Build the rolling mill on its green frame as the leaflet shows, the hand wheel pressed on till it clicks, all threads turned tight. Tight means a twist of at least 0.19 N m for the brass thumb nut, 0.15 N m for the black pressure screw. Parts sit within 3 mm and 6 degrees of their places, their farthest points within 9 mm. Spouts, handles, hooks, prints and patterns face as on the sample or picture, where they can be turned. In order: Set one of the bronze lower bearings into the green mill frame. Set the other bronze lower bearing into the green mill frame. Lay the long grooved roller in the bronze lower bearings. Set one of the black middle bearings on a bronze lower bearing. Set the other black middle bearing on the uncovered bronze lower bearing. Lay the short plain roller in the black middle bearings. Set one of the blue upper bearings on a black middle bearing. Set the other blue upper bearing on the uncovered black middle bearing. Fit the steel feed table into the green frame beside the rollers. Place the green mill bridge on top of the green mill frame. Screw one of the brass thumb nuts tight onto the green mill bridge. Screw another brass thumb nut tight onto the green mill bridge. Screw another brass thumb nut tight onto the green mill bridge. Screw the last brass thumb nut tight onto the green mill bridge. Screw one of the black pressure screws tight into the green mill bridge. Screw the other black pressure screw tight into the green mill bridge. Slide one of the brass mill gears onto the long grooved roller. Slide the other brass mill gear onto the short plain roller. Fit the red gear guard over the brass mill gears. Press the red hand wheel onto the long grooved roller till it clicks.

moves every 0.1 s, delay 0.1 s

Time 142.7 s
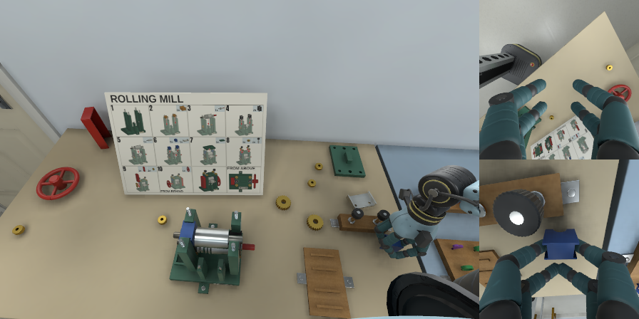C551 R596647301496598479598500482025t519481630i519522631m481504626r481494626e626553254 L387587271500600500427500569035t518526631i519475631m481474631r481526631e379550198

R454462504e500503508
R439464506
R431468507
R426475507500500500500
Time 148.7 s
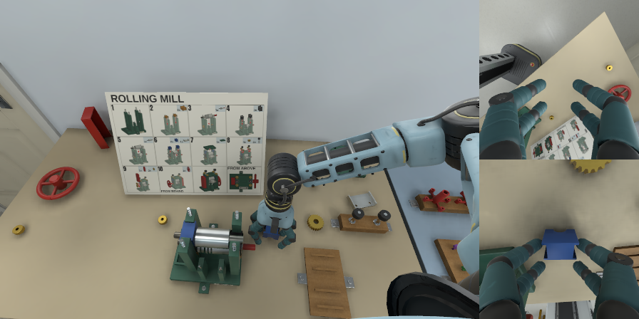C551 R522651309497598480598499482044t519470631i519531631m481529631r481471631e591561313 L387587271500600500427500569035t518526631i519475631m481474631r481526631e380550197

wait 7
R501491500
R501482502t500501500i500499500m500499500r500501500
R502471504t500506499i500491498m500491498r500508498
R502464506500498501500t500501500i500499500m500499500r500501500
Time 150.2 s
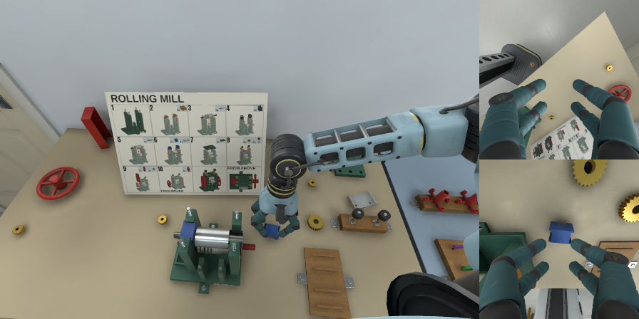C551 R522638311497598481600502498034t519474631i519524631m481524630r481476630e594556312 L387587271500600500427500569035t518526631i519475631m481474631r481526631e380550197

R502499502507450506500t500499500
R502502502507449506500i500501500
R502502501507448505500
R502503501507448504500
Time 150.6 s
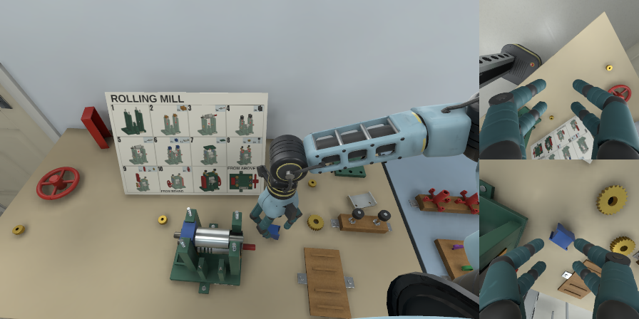C551 R523638312499599488586507550039t519472631i519528631m481528631r481472631e594555312 L387587271500600500427500569035t518526631i519475631m481474631r481526631e380550197

R502503501508448503500e498496502
R502503501507449503500
R501502501506454502500
R501502501505462501500
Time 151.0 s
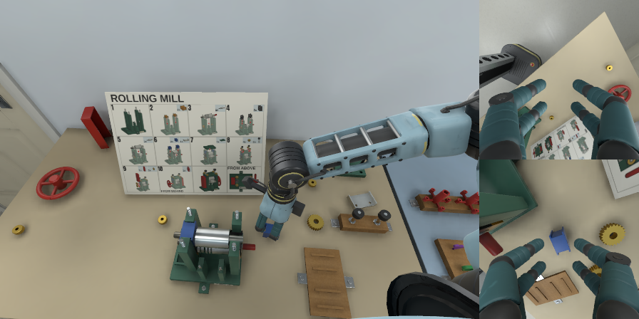C551 R523639313500600496545504589039t519472631i519528631m481528631r481472631e594554312 L387587271500600500427500569035t518526631i519475631m481474631r481526631e380550197

R501501500504474500500
R502500499502486500500
R501500499
hold
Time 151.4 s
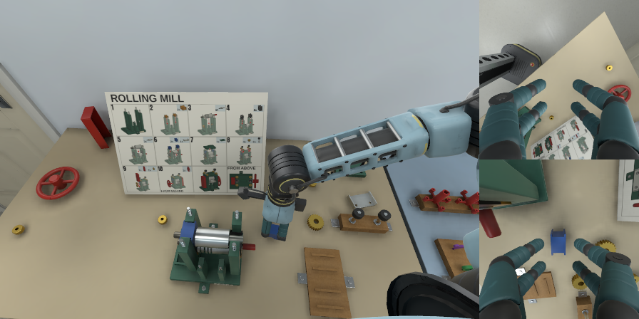C551 R523639313500600500519500598039t519472631i519528631m481528631r481472631e593554313 L387587271500600500427500569035t518526631i519475631m481474631r481526631e380550197

hold
hold
R501511499500501500500
R501522498
R501528498
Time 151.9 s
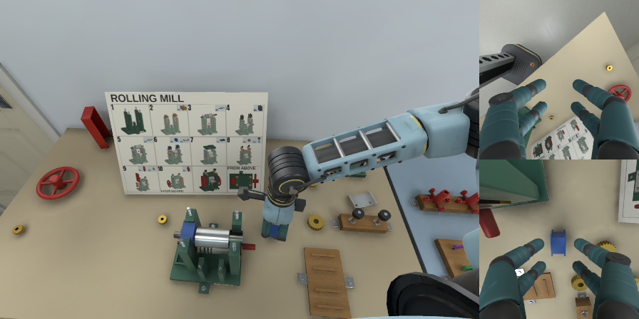C551 R523641313500600499518501598039t519472631i519528631m481528631r481472631e593554313 L387587271500600500427500569035t518526631i519475631m481474631r481526631e380550197

R501527499501501501500
R501519499
Rt500506500i500494500m500494500r500506500
Rt500512500i500488500m500488500r500512500
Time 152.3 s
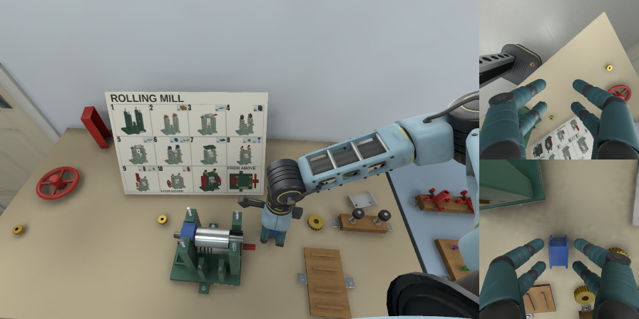C551 R523648313500600500519500598039t519472631i519528631m481528631r481472631e591558313 L387587271500600500427500569035t518526631i519475631m481474631r481526631e380550197

R501501499500500500500t500513500i500488500m500488500r500512500
Rt500504499i500494499m500494499r500506499
Rt500513493i500478490m500478490r500521490
Rt500526485i500460474m500460474r500539475
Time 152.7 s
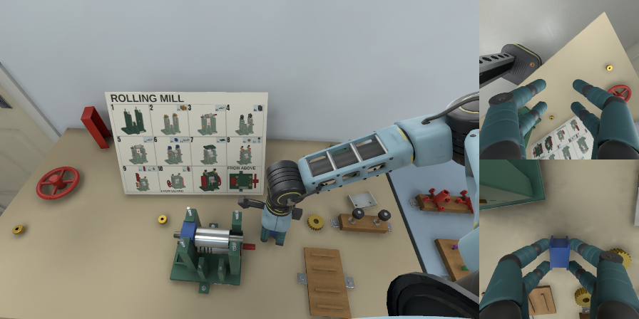C551 R523649313500600500519500598023t519481632i519520632m481520632r481480632e591558314 L387587271500600500427500569035t518526631i519475631m481474631r481526631e380550197

Rt500534478i500452462m500453462r500547462
Rt500532480i500454463r500546464
hold
hold
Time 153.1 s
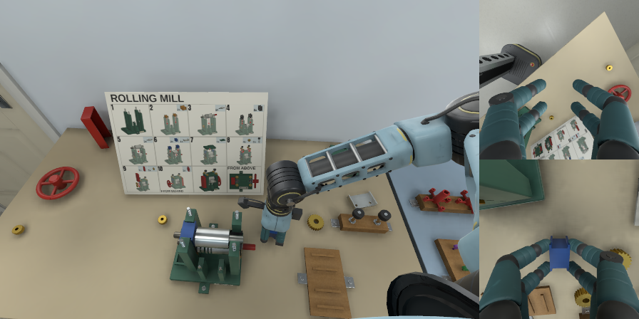C551 R523649313500600500519500598019t519483629i519518631m481518631r481482630e591559313 L387587271500600500427500569035t518526631i519475631m481474631r481526631e380550197

Rt499531481
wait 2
R500491499e499493501
R500482499500501500500
R500467498499505500500
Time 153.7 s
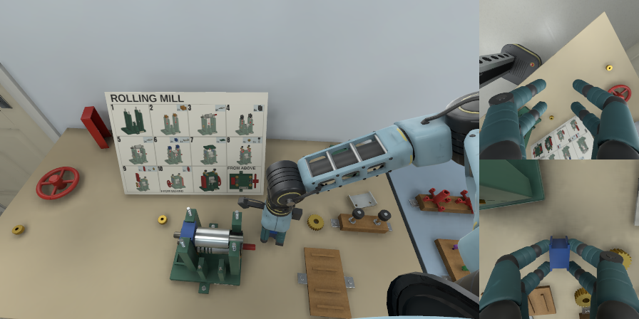C551 R523649313500600500519500598019t518483629i519518631m481518631r481482630e591558313 L387587271500600500427500569035t518526631i519475631m481474631r481526631e380550197

R499454497498510501500
R496438496496521502500
R494428495494531503500
R492421494493538503500
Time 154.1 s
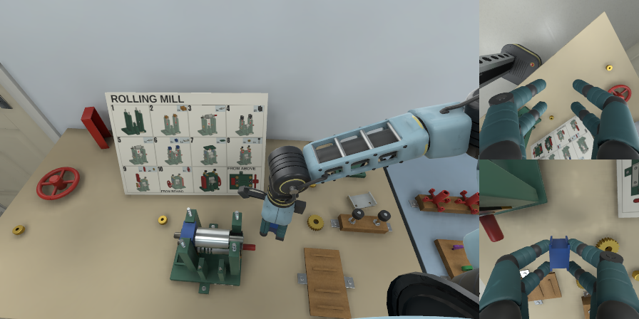C551 R522636312499600498529502596019t518483629i519518631m481518631r481482630e594553312 L387588271500600500427500569035t518526631i519475631m481474631r481526631e380550197

R492419493492542503500e512473490
R492418492492543503500e511473490
R491418491492543504500t501531482i500454463e508472490
R486423488491544504500e501474494
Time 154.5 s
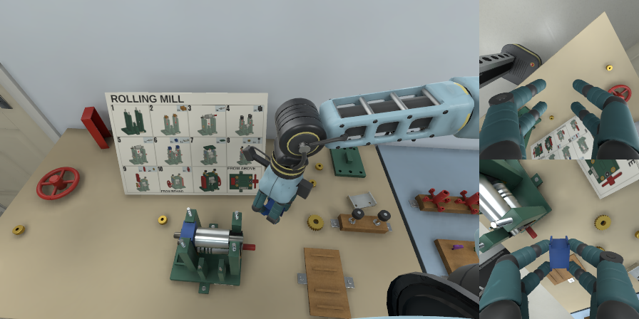C551 R519611311493599492566510574019t518483629i519518631m481518631r481482630e599545309 L387588271500600500427500569035t518526631i519475631m481474631r481526631e380550197

R478434483490545503500e494474500
R467465476489546502500e481481510
R459498471488545501500e471490518
R461527473489538501500e471502520
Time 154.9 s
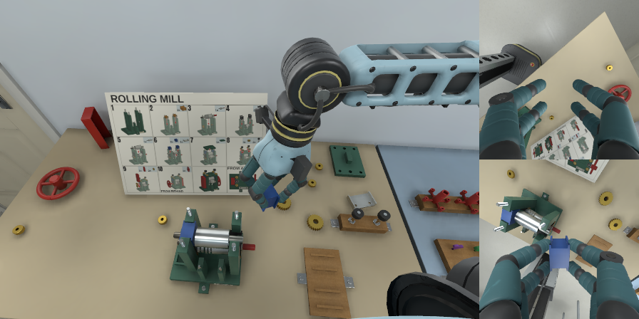C551 R513591306485598488592518534019t519483629i519518631m481518631r481482630e598537308 L387587271500600500427500569035t518526631i519475631m481474631r481526631e380550197

R470542479491529501500e476508517
R483541486494518501500
R493533492
R499520495
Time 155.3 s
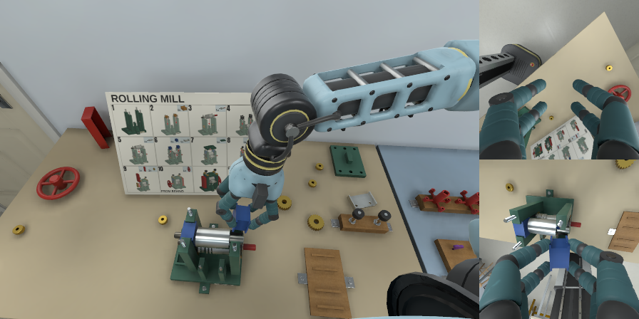C551 R503601299480597485598520498019t519483629i519518631m481518631r481482630e590538313 L387588271500600500427500569035t518526631i519475631m481474631r481526631e380550197

R501510498
hold
R501501499
hold
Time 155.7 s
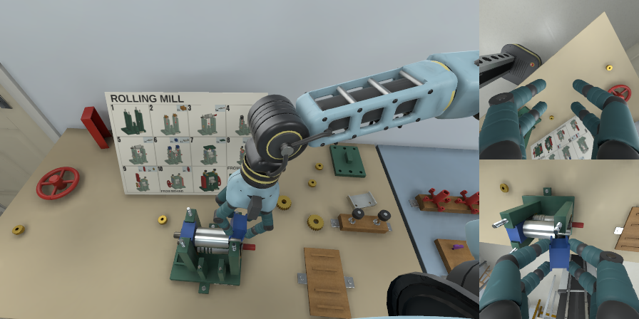C551 R502606298479596484598521494019t519483629i519518631m481518631r481482630e588540314 L387587271500600500427500569035t518526631i519475631m481474631r481526631e380550197

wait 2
R501500499
R501502500500499499500t499530483i500454462m500454462r500545464
R501504500500498498500
R501506500500497497500
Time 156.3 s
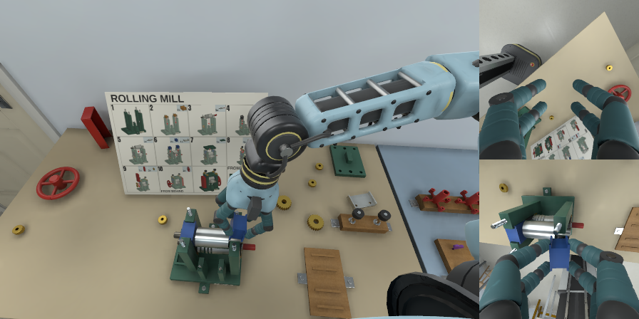C551 R502606298479597484598520495019t519483629i519518631m481518631r481482630e588540315 L387587271500600500427500569035t518526631i519475631m481474631r481526631e380550197

R500506500501498497500
R499505501502499497500
R498503500503500496500
R498502499504501494500
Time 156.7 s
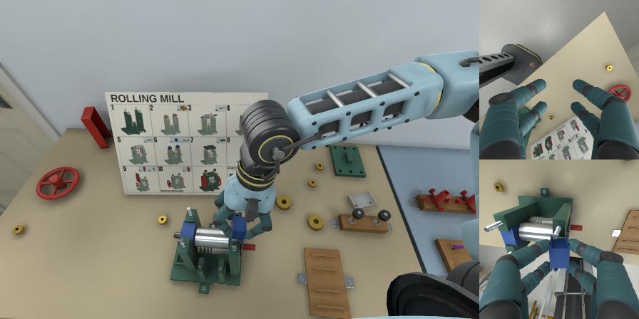C551 R501608298483597485599517497019t518483629i519518630m481518631r481482630e586540316 L387587271500600500427500569035t518526631i519475631m481474631r481526631e380550197

R497501498505501493500
R497501498505501492500
R497501498505501492500
R498502498505500492500
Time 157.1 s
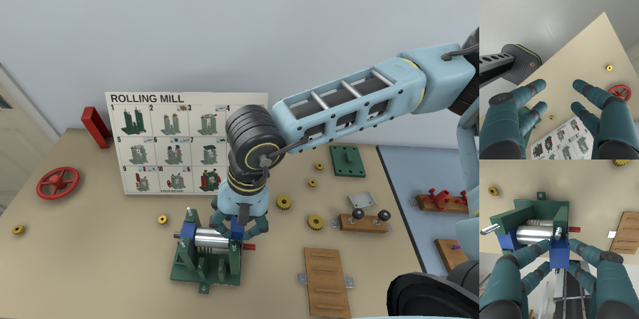C551 R500609298491599490600509497019t518483629i519518630m481518631r481482630e580538318 L387587271500600500427500569035t518526631i519475631m481474631r481526631e380550197

R498503498506500492500
R499504497506500493500
R499504497506500494500
R499504497505500495500
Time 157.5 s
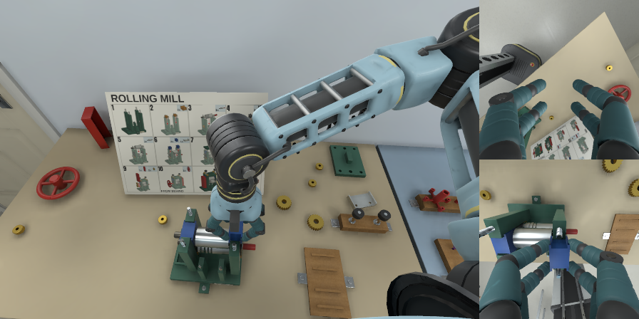C551 R500610298499600496600500496019t518483629i519518630m481518631r481482630e573536320 L387587271500600500427500569035t518526631i519475631m481474631r481526631e380550197

R500503498
R501501499502500498500
R501500499
hold
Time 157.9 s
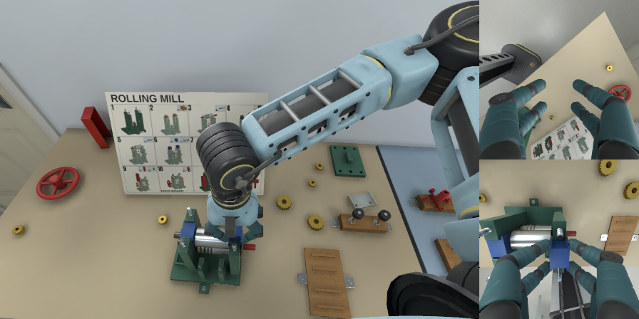C551 R500612297503600499600497496019t518483629i519518630m481518631r481482630e568536320 L387587271500600500427500569035t518526631i519475631m481474631r481526631e380550197

hold
R501510499
R501520499
R501523499t501530484m500454461
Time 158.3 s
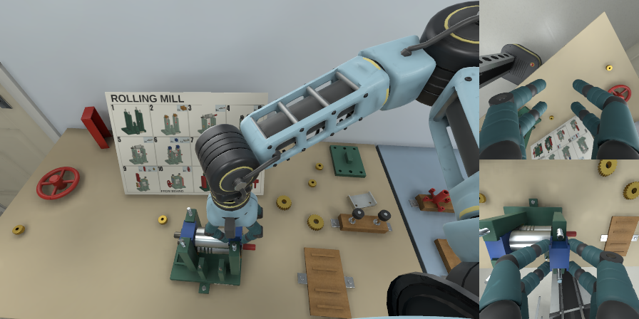C551 R500613297504600500600496496019t518483629i519518630m481518631r481482630e568536320 L387587271500600500427500569035t518526631i519475631m481474631r481526631e380550197

R501519499t500523489i500461474m500461474r500538475
Rt500508497i500485494m500485494r500515494
Rt499499500i500501500m500501500r500499500
Rt500497500i500503500m500503500r500497500
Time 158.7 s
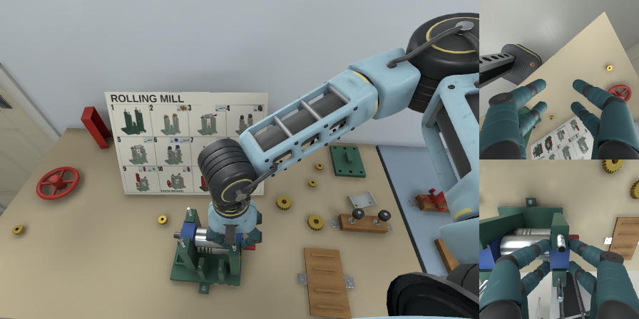C551 R500619297503600500600497496021t519482629i519519631m481519631r481482630e566539321 L387587271500600500427500569035t518526631i519475631m481474631r481526631e380550197

Rt500495500i500504500m500504500r500495500
Rt500493501i500506500m500507500r500493500
Ri500506500
Ri500504500m500504500
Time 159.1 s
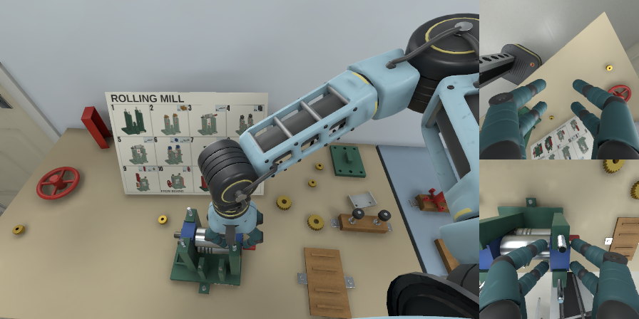C551 R500619297503600500600497496033t518476630i519525631m481525631r481476630e566539321 L387587271500600500427500569035t518526631i519475631m481474631r481526631e380550197

R502500499t500497501
hold
hold
Rt500498501
hold
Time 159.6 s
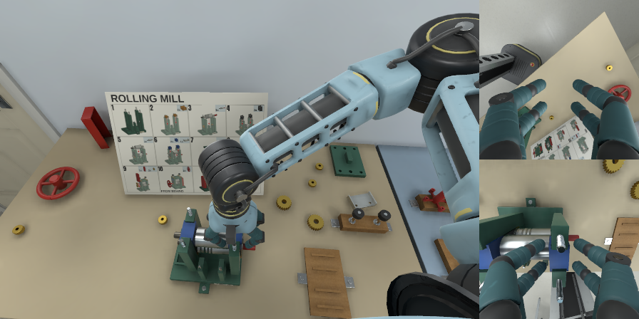C551 R500619297503600500600497496037t518474631i519527631m481527631r481473631e566539321 L387587271500600500427500569035t518526631i519475631m481474631r481526631e380550197

Rt500497501r500500501
hold
hold
R501489499
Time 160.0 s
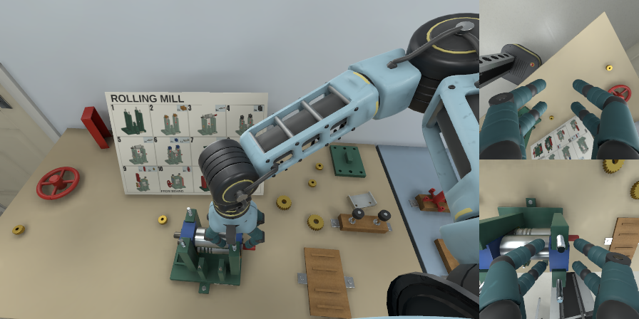C551 R500619297503600500600497496039t519473631i519527631m481527631r481473631e566539321 L387587271500600500427500569035t518526631i519475631m481474631r481526631e380550197

R501476499t500492500i500506500m500506500r500494500
R504460502t500482499i500518500m500518500r500482499e511479494
R510451507t500480499i500521500m500521500r500478499
R525455522500498500500t500486500r500483500
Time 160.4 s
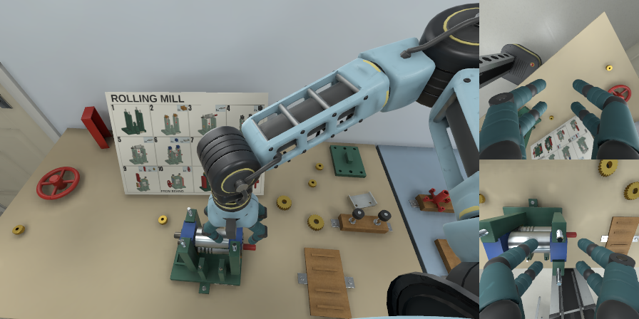C551 R500611298503600500600497496060t519460631i519537631m481537631r481464631e568536320 L387588271500600500427500569035t518526631i519475631m481474631r481526631e380550197

R542466537500497500500t500494500r500491500
R556477549499496500500
R565484553499495500500
R570488552500495500500
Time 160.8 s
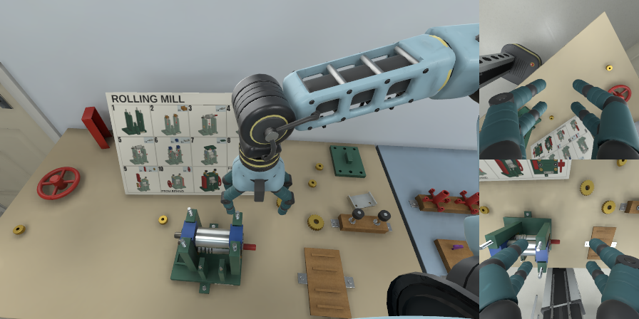C551 R512600310503600499600497499082t519451631i519549631m481548631r481451631e584533315 L387588271500600500427500569035t518526631i519475631m481474631r481526631e380550197

R574492548500495500500
R577496544501495500500
R579500539501495500500
R581508536501495500500
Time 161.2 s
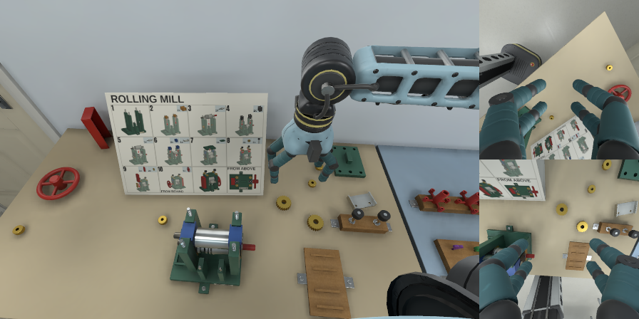C551 R534598325501600499600499505082t519451631i519549631m481549631r481451631e604539303 L387588271500600500427500569035t518526631i519475631m481474631r481526631e380550197

R581517532500495499500
R579530526500495499500
R574541521500494499500
R569552515501494499500
